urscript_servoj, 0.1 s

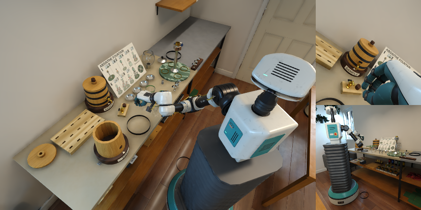R joints 1 36 134 -13 -102 57, 386 -431 1047, 21 -27 -94, 57 -75 34, 0, tips 14 46 123, 24 59 125, 5 52 128, -10 42 60, -21 40 54. Torso joints 378. Base. Camera 524 301 1857, -22 -64 -74, -95 30 3
servoj([0.0147, 0.6214, 2.3411, -0.2341, -1.7784, 0.9977])
rq_move(255)
set_thumb([0.014, 0.046, 0.123])
set_index([0.024, 0.059, 0.125])
set_middle([0.005, 0.052, 0.128])
set_ring([-0.010, 0.042, 0.060])
set_little([-0.021, 0.040, 0.054])
set_torso([0.378])
set_base([0.000, 0.000, 0.0000])

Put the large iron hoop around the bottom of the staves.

servoj([0.0163, 0.6186, 2.3402, -0.2369, -1.7785, 0.9943])
set_thumb([0.014, 0.045, 0.123])
set_middle([0.005, 0.050, 0.127])
set_ring([-0.010, 0.041, 0.059])
set_little([-0.021, 0.040, 0.055])
set_base([-0.004, 0.007, -0.1207])
